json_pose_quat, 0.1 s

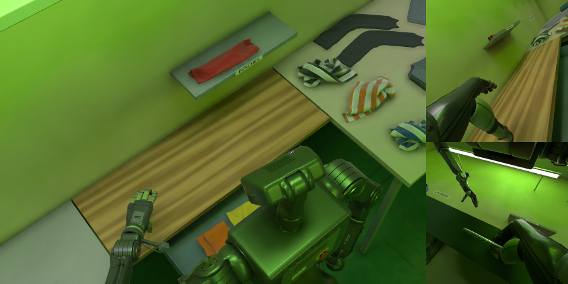R 161 -129 709, 86 44 -27, 25 11 96, 0, tips 16 41 124, 24 51 126, 5 45 120, -10 43 56, -22 42 51. L 408 209 952, 33 -34 -88, -62 63 -47, 96, tips 15 12 123, 21 -106 124, 4 -106 125, -13 -107 122, -28 -104 103. Base. Camera -325 439 2433, 46 -31 -83, -62 -79 -5
{"right": {"position": [0.161, -0.129, 0.709], "rotation": [0.311, 0.420, 0.677, 0.519], "gripper": 0.000, "thumb": [0.016, 0.041, 0.124], "index": [0.024, 0.051, 0.126], "middle": [0.005, 0.045, 0.120], "ring": [-0.010, 0.043, 0.056], "little": [-0.022, 0.042, 0.051]}, "left": {"position": [0.408, 0.209, 0.952], "rotation": [0.090, -0.366, 0.898, -0.225], "gripper": 0.096, "thumb": [0.015, 0.012, 0.123], "index": [0.021, -0.106, 0.124], "middle": [0.004, -0.106, 0.125], "ring": [-0.013, -0.107, 0.122], "little": [-0.028, -0.104, 0.103]}, "base": [0.000, 0.000, 0.000]}

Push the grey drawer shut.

{"right": {"position": [0.161, -0.128, 0.711], "rotation": [0.312, 0.419, 0.678, 0.518], "thumb": [0.019, 0.067, 0.111], "index": [0.019, 0.035, 0.118], "middle": [0.005, 0.042, 0.119], "ring": [-0.010, 0.044, 0.055], "little": [-0.021, 0.042, 0.051]}, "left": {"ring": [-0.012, -0.107, 0.122], "little": [-0.028, -0.104, 0.102]}}
